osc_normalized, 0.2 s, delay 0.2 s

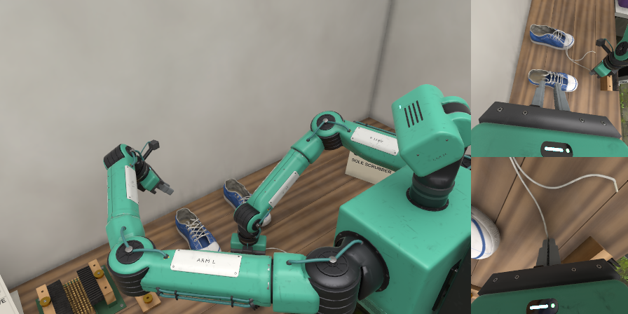R 457 167 31, -4 5 -100, -68 -73 -1, 2. L 706 305 271, -1 -58 -81, -100 3 0, 19. Base. Camera -200 650 1073, 67 -46 -59, -58 -81 -3

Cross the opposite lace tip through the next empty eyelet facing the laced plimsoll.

[-0.001, 0.006, -0.010, -0.003, 0.004, -0.004, 0.71, 0.000, 0.000, 0.000, 0.000, 0.000, 0.000, 0.65, 0.000, 0.000, 0.000]
